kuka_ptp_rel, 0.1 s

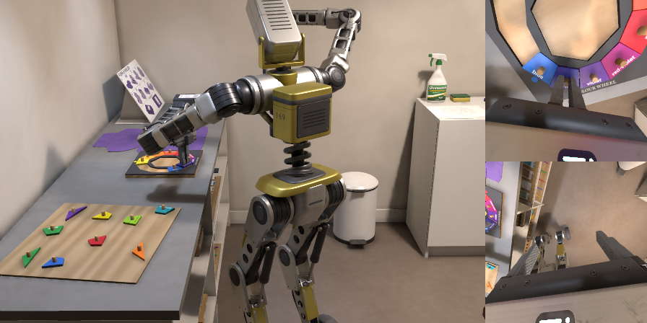R joints -30 133 49 103 -52 91 -138, 394 -249 355, 0 0 -100, 0 -100 0, 110. L joints 50 38 -59 100 -120 99 70, 438 182 43, 0 0 -100, 32 -95 0, 11. Torso joints 415. Base. Camera -1405 1116 794, 78 -51 -35, -56 -83 -3

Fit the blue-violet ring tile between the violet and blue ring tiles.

L: PTP_REL {A1 -0.13, A2 -0.09, A3 -0.12, A4 -0.29, A5 -0.19, A6 -0.29, A7 -0.14}
L: GRIP(0.0)
